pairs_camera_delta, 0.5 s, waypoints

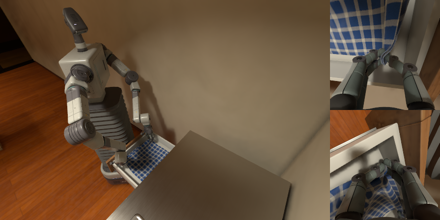R -345 406 1226, -22 38 90, -44 -86 26, 0, tips 0 -9 147, 12 4 148, -12 5 148. L -132 263 1370, 11 84 54, -73 -30 62, 0, tips 0 6 147, 12 -7 148, -12 -6 148. Camera 1747, -6 -77 -63

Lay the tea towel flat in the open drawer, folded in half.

R: position x=+0 y=+13 z=+7 rotation rx=+1.6 ry=-2.0 rz=-0.6 thumb thumb_x=+0 thumb_y=+15 thumb_z=-7 index index_x=+0 index_y=-11 index_z=-5 middle middle_x=+0 middle_y=-13 middle_z=-6 | L: position x=-1 y=-1 z=+1 rotation rx=-0.2 ry=+0.0 rz=+0.1 thumb thumb_x=+0 thumb_y=-14 thumb_z=-7 index index_x=+0 index_y=+11 index_z=-5 middle middle_x=+0 middle_y=+11 middle_z=-5
